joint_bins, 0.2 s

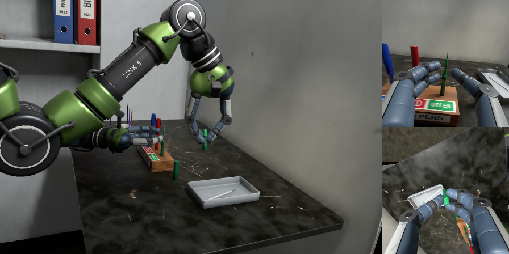R joints -13 22 111 -15 -95 -162, 590 -135 959, 0 0 -100, -98 20 0, 0, tips 0 -9 146, 12 10 147, -12 5 145. L joints -10 -20 102 106 -24 -19, 551 139 864, 99 13 0, 13 -99 -1, 18, tips 0 18 146, 12 -17 147, -12 -17 146. Torso joints 570. Base. Camera 347 -709 1161, 33 90 -29, 94 -31 9

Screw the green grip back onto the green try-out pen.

109 134 117 117 125 143 0 128 128 128 128 128 128 128 128 128 132 132 116 136 119 120 36 128 128 128 128 128 128 128 128 128 128 128 128 128
